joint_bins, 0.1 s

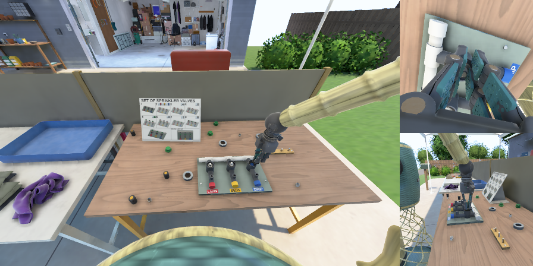R joints 148 36 9 127 -64 -39 132, 575 -319 106, 0 0 -100, -100 -5 0, 10. Torso joints 608. Base. Head 0 41. Camera 134 -1 665, 76 -1 -65, -1 -100 0

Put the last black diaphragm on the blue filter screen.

127 127 128 128 128 129 129 19 128 128 128 128 128 128
